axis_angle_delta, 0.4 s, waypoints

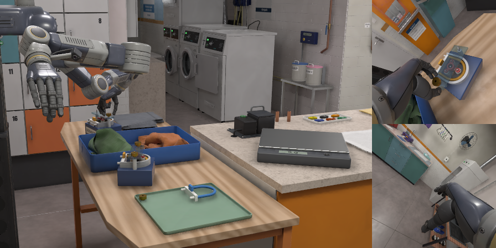R 83 -628 425, 0 -34 -94, 14 -93 34, 96, tips 15 -12 123, 21 106 124, 4 106 125, -13 107 122, -28 104 102. L 385 537 141, 0 0 -100, 98 -19 0, 33, tips 15 -23 125, 23 -71 126, 6 -70 125, -10 -40 66, -22 -39 60. Base. Camera 48 -1781 699, 29 92 -26, 95 -30 1

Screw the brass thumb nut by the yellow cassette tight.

right position: 0.0 0.0 0.0
left position: -0.1 0.1 -0.1; rotation: -0.20 -0.31 -0.93 0.1; gripper: 3.0; thumb: 0.0 -0.4 0.0; index: 0.0 0.4 0.0; middle: 0.0 0.3 0.0; ring: 0.0 0.0 0.0; little: 0.0 0.0 0.0
base: 0.0 -0.1 0.0
